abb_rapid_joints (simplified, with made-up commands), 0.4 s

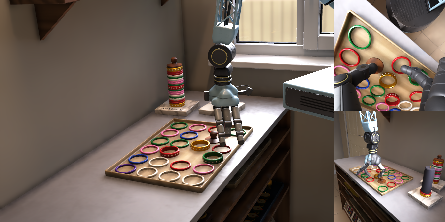R joints -37 32 -2 137 1 9 -115, 422 247 60, 3 0 -100, -86 51 -2, 58, tips 0 -41 165, 30 125 157, 0 39 167, -30 125 157. Torso joints 523. Camera -699 1263 671, 78 -54 -33, -59 -80 -8
MoveAbsJ [-36.6,32.5,-1.9,136.8,1.3,9.5,-115.5], v10, fine, tool0;
g_MoveTo 57.5;
Set_thumb [0.0,-41.4,165.1];
Set_index [30.3,124.8,156.9];
Set_middle [0.0,39.4,167.1];
Set_ring [-30.3,124.7,156.6];
Set_torso [523.4];

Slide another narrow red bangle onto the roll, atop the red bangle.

MoveAbsJ [-40.1,34.6,0.0,136.2,-0.2,9.2,-115.1], v150, fine, tool0;
g_MoveTo 57.9;
Set_thumb [0.0,-41.5,165.0];
Set_index [30.3,124.5,156.8];
Set_middle [0.0,39.6,167.3];
Set_ring [-30.3,124.3,157.1];
